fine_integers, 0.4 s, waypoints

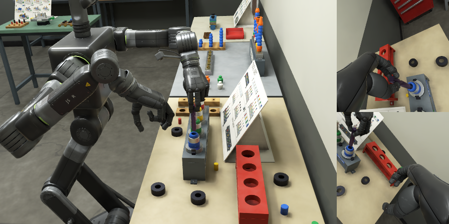R 333 -450 341, 0 0 -100, 94 34 0, 48, tips 15 15 124, 24 78 125, 6 79 126, -10 41 66, -21 39 60. L 421 -201 271, 0 0 -100, -34 94 0, 8, tips 16 -36 124, 24 -58 125, 5 -59 124, -10 -43 56, -22 -42 51. Base. Camera 531 -1297 832, -16 87 -46, 99 14 -7
33259,-44988,34148,-17953,-25710,-3,4790,1526,1533,12422,2358,7784,12538,610,7861,12555,-960,4067,6552,-2149,3910,5967,42067,-20089,27093,-5339,30945,-15,774,1577,-3562,12398,2394,-5799,12531,544,-5872,12418,-1041,-4277,5591,-2192,-4193,5053,0,0,0

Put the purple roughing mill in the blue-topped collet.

33250,-44993,34161,-17959,-25722,-6,4818,1519,1544,12423,2356,7800,12539,613,7848,12552,-960,4066,6562,-2067,3867,5933,41922,-20304,25748,-5338,30942,-17,0,1615,-4465,12103,2277,-5259,12355,546,-5462,12219,-1062,-4299,5565,-2152,-4192,5048,5,-14,-1
